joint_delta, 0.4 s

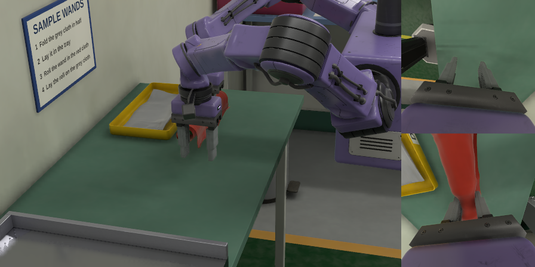R joints 114 17 69 94 -44 -89 5, 488 -10 894, 6 0 -100, -100 -2 -6, 33. L joints 163 49 23 126 -33 -82 -21, 400 254 932, 0 0 -100, 100 1 0, 50. Torso joints 649. Base. Camera -43 1386 1559, 32 -84 -43, -94 -34 -4

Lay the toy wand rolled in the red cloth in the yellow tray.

R459559501407415504369497 L499500499501497502500500 T501 B500500500
